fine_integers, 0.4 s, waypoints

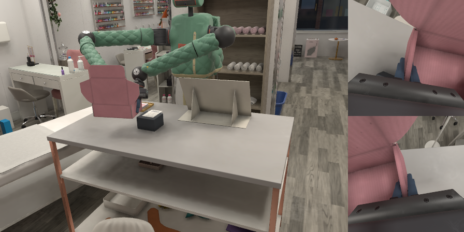R 886 -320 145, 54 4 -84, 7 -100 0, 9. L 869 -101 144, 53 5 -85, 8 -100 -1, 9. Base. Camera 2175 591 671, -88 -32 -36, -32 95 -4
88575,-31989,14489,-29942,-1048,-8726,934,86869,-10070,14423,-29877,-1156,-8582,917,0,0,0

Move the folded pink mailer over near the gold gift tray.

88495,-32207,14526,-29966,-866,-8742,688,86660,-10342,14548,-29901,-1081,-8581,716,-2072,-7729,-1311
